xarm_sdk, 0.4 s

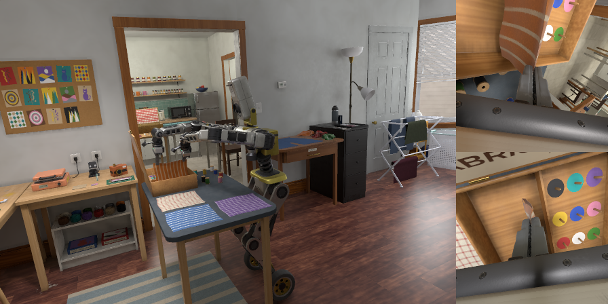R 629 -241 986, 9 -18 -98, 3 -98 18, 2. L 450 -240 983, 2 -61 -80, 3 -80 61, 2. Base. Camera 817 1611 1416, -35 -91 -21, -93 37 -7
right.set_servo_cartesian([628.9, -240.5, 986.2, 169.4, -5.0, 2.5])
right.set_gripper_position(14)
left.set_servo_cartesian([449.8, -240.3, 982.8, 142.7, 0.3, 1.8])
left.set_gripper_position(15)
base.move(0.0, 0.0, 0.0)

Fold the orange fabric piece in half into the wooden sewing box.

right.set_servo_cartesian([629.7, -255.7, 948.1, 165.1, -4.8, 3.6])
right.set_gripper_position(0)
left.set_servo_cartesian([450.5, -257.5, 944.2, 140.2, 0.0, 2.3])
left.set_gripper_position(0)
base.move(0.1, 0.0, 0.0)
